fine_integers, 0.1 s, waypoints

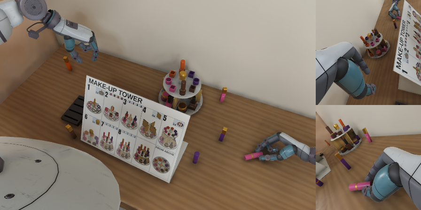R 687 -362 18, -47 70 -54, 85 52 -5, 3, tips 21 39 153, 25 72 155, 9 54 89. L 661 382 287, 0 0 -100, -58 81 0, 17, tips 22 -32 153, 23 -84 155, 9 -54 92. Base. Camera 134 -163 923, 54 25 -80, 40 -91 -1
68717,-36220,1758,-10969,-18941,-5315,327,2132,3924,15294,2476,7208,15484,865,5373,8866,66125,38183,28716,9576,-29877,6,1711,2196,-3186,15318,2278,-8430,15481,898,-5444,9243,0,0,0

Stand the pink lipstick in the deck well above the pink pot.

68640,-36040,2159,-10968,-18941,-5316,0,2340,5684,14749,2732,5475,14900,864,5368,8586,66115,38203,28667,9577,-29878,8,1749,2182,-3209,15316,2275,-8412,15481,894,-5456,9223,11,-37,-8
